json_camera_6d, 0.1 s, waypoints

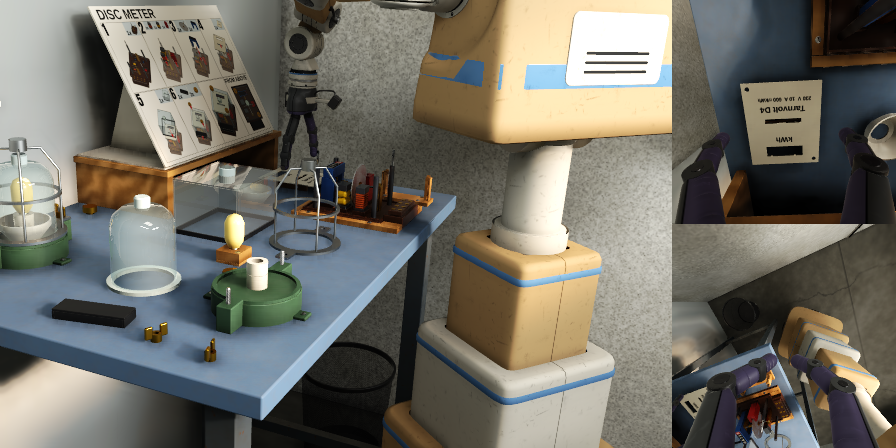R 353 -280 1507, -6 95 31, 69 26 -68, 15, tips 0 -16 146, 0 15 147. L -76 -143 1554, -5 95 31, -38 27 -89, 126, tips 0 72 146, 0 -72 147. Base. Camera 413, 5 -95 -31
{"right": {"position": [0.353, -0.280, 1.507], "rotation": [0.723, -0.177, 0.667, 0.688, 0.264, -0.676], "gripper": 0.015, "thumb": [0.000, -0.016, 0.146], "index": [0.000, 0.015, 0.147]}, "left": {"position": [-0.076, -0.143, 1.554], "rotation": [0.924, 0.164, -0.346, -0.379, 0.266, -0.886], "gripper": 0.126, "thumb": [0.000, 0.072, 0.146], "index": [0.000, -0.072, 0.147]}, "base": [0.000, 0.000, 0.000]}

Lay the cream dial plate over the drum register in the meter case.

{"right": {"position": [0.353, -0.280, 1.507], "rotation": [0.724, -0.177, 0.667, 0.688, 0.260, -0.678], "gripper": 0.015, "thumb": [0.000, -0.017, 0.146], "index": [0.000, 0.015, 0.147]}, "left": {"position": [-0.080, -0.114, 1.565], "rotation": [0.924, 0.164, -0.346, -0.379, 0.266, -0.886], "gripper": 0.126, "thumb": [0.000, 0.072, 0.146], "index": [0.000, -0.072, 0.146]}, "base": [0.000, 0.000, -0.001]}
